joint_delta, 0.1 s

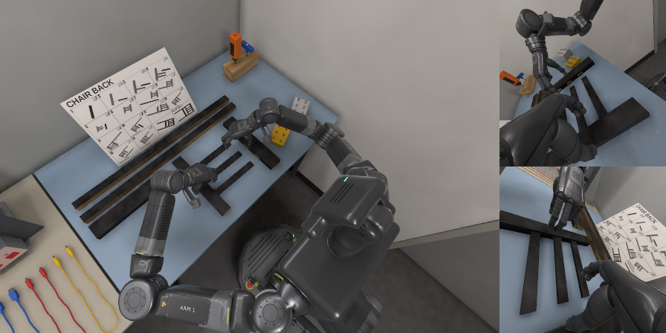R joints 60 37 -38 105 67 -82 -4, 523 -134 69, 1 1 -100, 62 79 2, 80, tips 15 -1 125, 24 94 125, 6 94 126, -10 40 66, -21 39 60. L joints 83 40 -70 98 102 -71 -37, 479 85 73, 0 0 -100, 0 100 0, 62, tips 15 -9 125, 24 -85 126, 6 -85 125, -10 -40 66, -21 -39 60. Torso joints 201. Base. Camera 175 234 930, 25 -35 -90, -71 -70 7

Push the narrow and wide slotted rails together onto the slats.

R498526517479588487379501t500500500i500500501m500500500r500500499l500500500 Lt500501500i500500500m500500500r500499500l500500500 B500500500
